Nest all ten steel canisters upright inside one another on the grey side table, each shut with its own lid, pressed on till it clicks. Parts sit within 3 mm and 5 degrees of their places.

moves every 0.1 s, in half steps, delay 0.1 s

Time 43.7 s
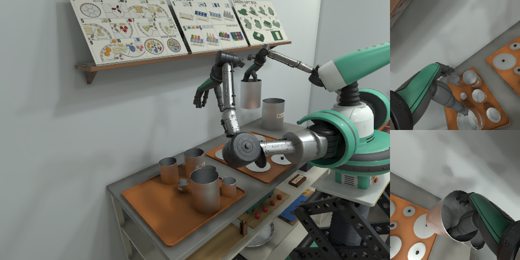C522 R589575607507599490446512583088t510509627i521613621m503611627r487605619l481534562e670559562 L519569483500600499564499423096t515512623i521394624m504394625r487393622l472396602e535582407

B501456500
B501461500
B500466500
B500471500
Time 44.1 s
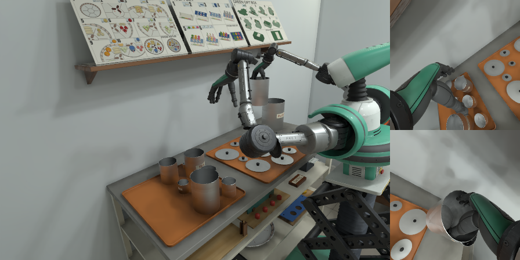C522 R604575620507599490446512583088t510509627i521613621m503611627r487605619l481534562e685559575 L534568496500600499564499423096t515512623i521394624m504394625r487393622l472396602e550582419

B500477500
B500482500
B500488500
B501494500
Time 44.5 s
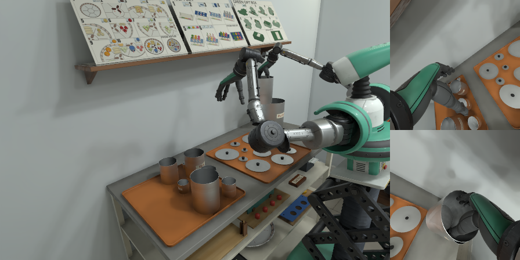C522 R612575627507599490446512583088t510509627i521613621m503611627r487605619l481534562e693559582 L542568503500600499564499423096t515512623i521394624m504394625r487393622l472396602e558582426

hold
hold
hold
hold
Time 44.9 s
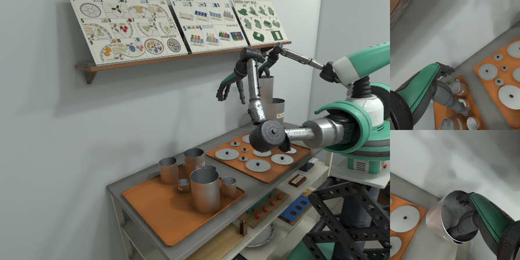C522 R612575628507599490446512583088t510509627i521613621m503611627r487605619l481534562e694559583 L542569504500600499564499423096t515512623i521394624m504394625r487393622l472396602e559582428

hold
hold
hold
hold
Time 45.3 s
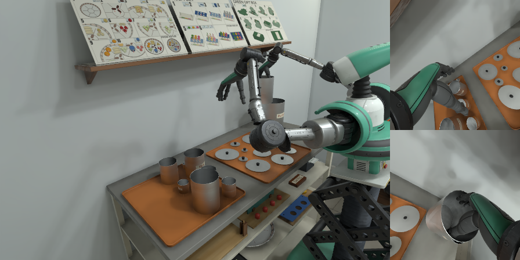C522 R613575628507599490446512583088t510509627i521613621m503611627r487605619l481534562e694559583 L543569504500600499564499423096t515512623i521394624m504394625r487393622l472396602e559582427

hold
R504496501
R520494516500504500500
R540492534500510500500
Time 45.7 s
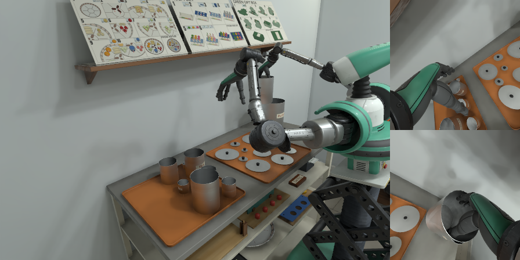C522 R613575628507599490446512583088t510509627i521613621m503611627r487605619l481534562e695559583 L543569504500600499564499423096t515512623i521394624m504394625r487393622l472396602e559582427

R560490550501514501500
R573488562501518501500
R578492566501518499500
R572498561501516499500
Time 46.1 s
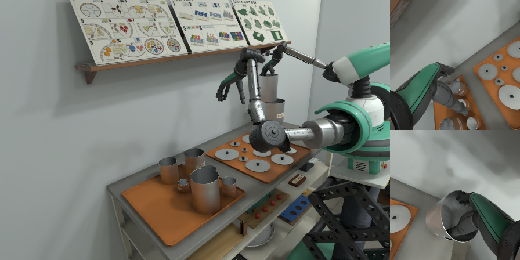C522 R624574638506599490454511588088t510509627i521613621m503611627r487605619l481534562e700559584 L543569504500600499564499423096t515512623i521394624m504394625r487393622l472396602e559582427

R551512542501512499500
R528524523500508500500
R510518510500504500500
hold
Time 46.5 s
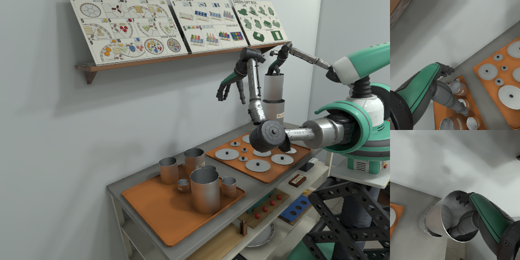C522 R636576648505599490463512592088t510509627i521613621m503611627r487605619l481534562e706561586 L543569504500600499564499423096t515512623i521394624m504394625r487393622l472396602e559582427

hold
hold
R506508497
R511522497
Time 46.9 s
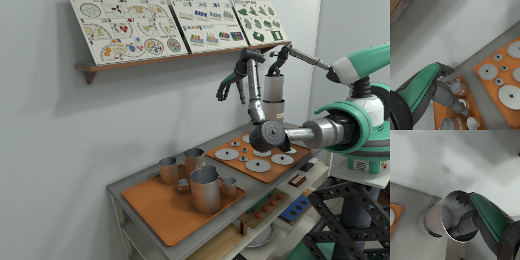C522 R636577648506599490463512592088t510509627i521613621m503611627r487605619l481534562e706561586 L543569504500600499564499423096t515512623i521394624m504394625r487393622l472396602e559582427

R510534498
R504540498
R500554497
R499566499
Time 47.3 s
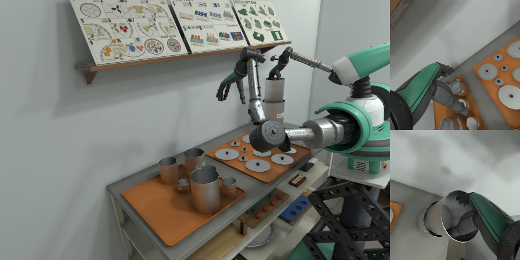C522 R638585648506599490463512592088t510509627i521613621m503611627r487605619l481534562e711565588 L543569504500600499564499423096t515512623i521394624m504394625r487393622l472396602e559582427

R500574500
R500574500503500500500
R501574499
R501574499
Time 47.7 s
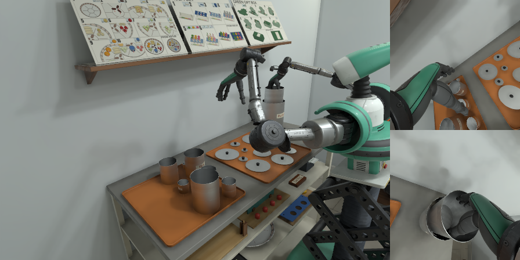C522 R637601648506599491463511592088t510509627i521613621m503611627r487605619l481534562e716572590 L543569504500600499564499423096t515512623i521394624m504394625r487393622l472396602e559582427

R500574500
R499576499
R500572500
R500564500
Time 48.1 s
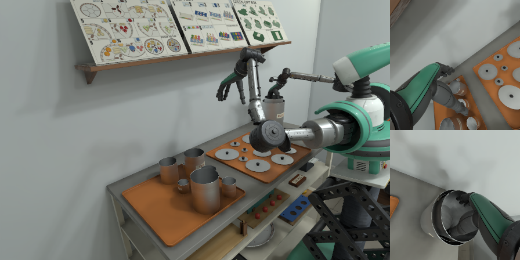C522 R637618648506599491463511592088t510509627i521613621m503611627r487605619l481534562e719578591 L543569504500600499564499423096t515512623i521394624m504394625r487393622l472396602e559582427

R500548500
R500532500
R501514499
hold
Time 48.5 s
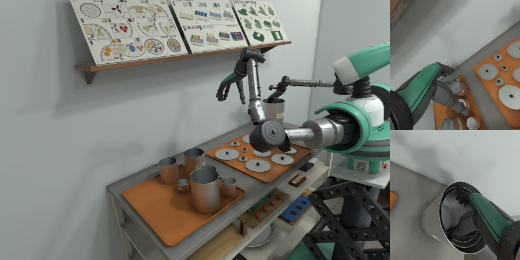C522 R637630648506599491463511592088t510509627i521613621m503611627r487605619l481534562e720583591 L543569504500600499564499423096t515512623i521394624m504394625r487393622l472396602e559582427

R500496497500502500500
hold
hold
R500498503t505488498i502490504m504492499r500479501l498505498
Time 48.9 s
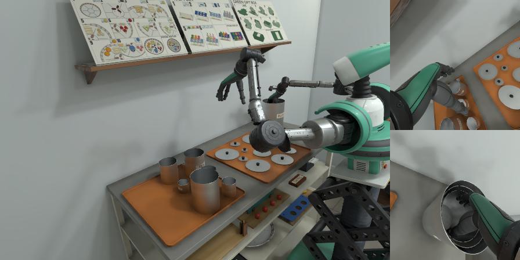C522 R637631648506599491464511593088t510509627i521613621m503611627r487605619l481534562e720583591 L543569504500600499564499423096t515512623i521394624m504394625r487393622l472396602e559582427

R499500507t505493498i502485505m504487499r502440477
R499500507t504498498i502482504m503485499r503437447
R500502506t501501498i501485501m501492499
Rt501504499i500489500m500491499
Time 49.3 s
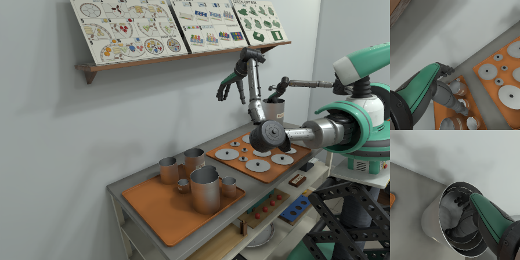C522 R637630649506599491464510593075t514508626i523599626m506597626r489548597l479539560e719583591 L543569504500600499564499423096t515512623i521394624m504394625r487393622l472396602e559582427

R499504504t500508500i500490500m500489500
Rt500509500i500489500m500488500
R499502504t500503500i500489500m500488500
Rt500501500i500491500m500495500
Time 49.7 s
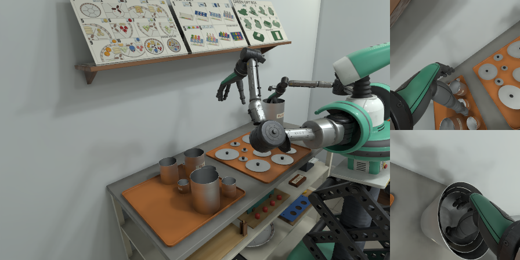C522 R637631650506599491464510593055t515515625i524584626m506584626r490540566l479539560e719583591 L543569504500600499564499423096t515512623i521394624m504394625r487393622l472396602e559582427

Rt500502500m500494500
hold
Rt501505499i500496499m500496499l500500499
Rt501517496i499490498m500491497r500500497l500500498
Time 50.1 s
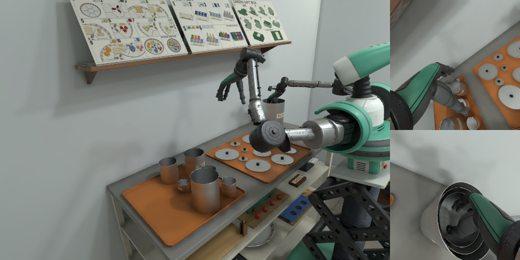C522 R637631650506599491464511593044t515517625i524576626m506576626r490540566l479539560e718583591 L543569504500600499564499423096t515512623i521394624m504394625r487393622l472396602e559582427

Rt500501500i500501500m500501500r500501500l501500500
R501500501t500496501i500503501m500502501r500500501l500500501
Rl500500501
hold
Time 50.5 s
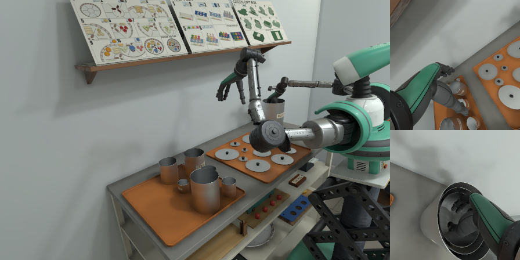C522 R637631651506599491464511593036t515523624i523573625m506574625r490540566l479539559e718583591 L543569504500600499564499423096t515512623i521394624m504394625r487393622l472396602e559582427

Rt500499500m500501500
hold
hold
R507498495496516502500e501490499
R511498494493532502500
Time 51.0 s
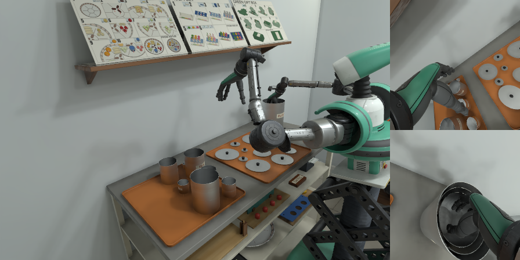C522 R637631651506599490465511593041t515519624i523575626m506575625r490540566l478539560e718583591 L543569504500600499564499423096t515512623i521394624m504394625r487393622l472396602e559582427

R507496495494538500500
R500500497497538500500
R494500500500536500500
R496500502500536500500
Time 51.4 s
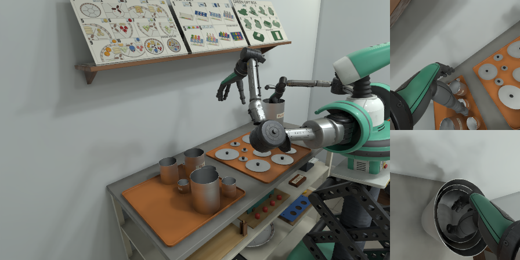C522 R638631650501599486493514599041t515519624i523575626m506575625r490540566l478539560e716581591 L543569504500600499564499423096t515512623i521394624m504394625r487393622l472396602e559581427

R497500500500538500500
R499500501500538500500
R499498501500536500500
R497500500499534499500
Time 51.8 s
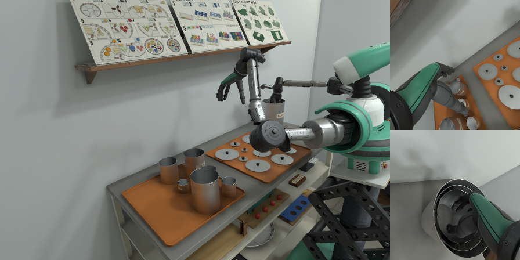C522 R637631650497599487521514597041t515519624i523575626m506575625r490540566l478539560e710581591 L543569504500600499564499423096t515512623i521394624m504394625r487393622l472396602e559582427

R498500493499522499500
R498500487
R500498489
hold
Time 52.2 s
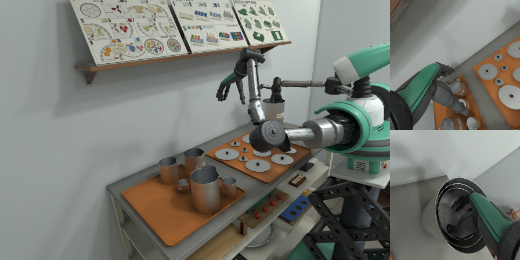C522 R637631648495599487533514593041t515519624i523575626m506575625r490540566l478539560e706581591 L543569504500600499564499423096t515512623i521394624m504394625r487393622l472396602e559582427

hold
R499500499
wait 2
R501468499t500499500
R501434499
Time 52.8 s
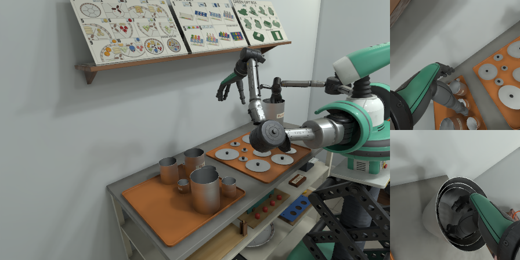C522 R637631648495599487533514593041t515519624i523575626m506575625r490540566l478539560e707581591 L543569504500600499564499423096t515512623i521394624m504394625r487393622l472396602e559582427

R500408500
R497400494500498500500
R482416467500488500500
R465442438501476499500
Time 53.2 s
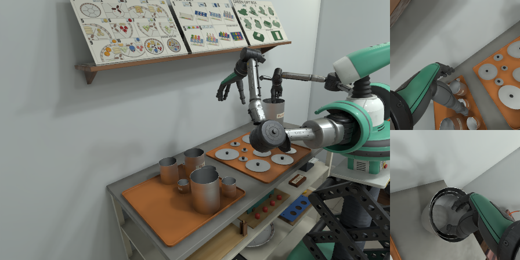C522 R636613648495599487532514594042t515519624i523575626m506575625r490540566l478539560e705574590 L543569504500600499564499423096t515512623i521394624m504394625r487393622l472396602e559581427

R454470420501472499500
R450490410500472500500
R445504406500470500500
R445508406500470500500
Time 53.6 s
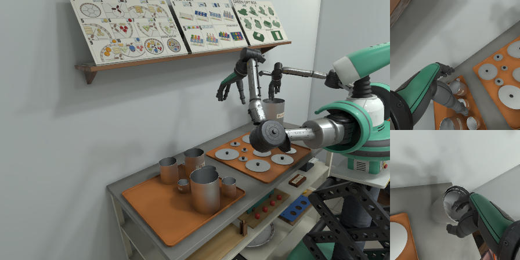C522 R627605631498599487514513598042t515518624i523575626m506575625r490540566l478539560e705570589 L543569504500600499564499423096t515512623i521394624m504394625r487393622l472396602e559582427

R445510406500472500500
R447510407499472501500
R445510406499470501500
R445510406500470500500e467490491
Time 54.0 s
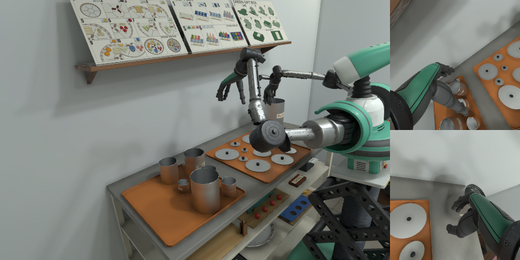C522 R615608611501599487492513599042t515518624i523575626m506575625r490540566l478539560e701571589 L543569504500600499564499423096t515512623i521394624m504394625r487393622l472396602e559581427

R445510406500472500500e461492489
R447508407500472500500
R447510407499470499500
R445508406499470501500
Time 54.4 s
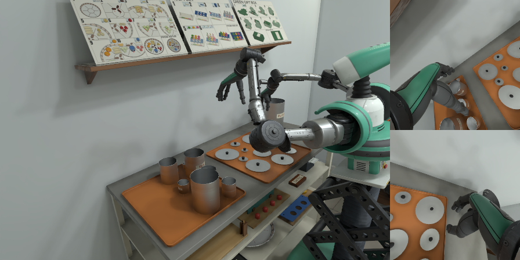C522 R603610590504599488471512595042t515518624i523575626m506575625r490540566l478539560e693569586 L543569504500600499564499423096t515512623i521394624m504394625r487393622l472396602e559582427

R445508406499472501500
R447510407500472500500
R447510407500472500500
R447510407499470501500
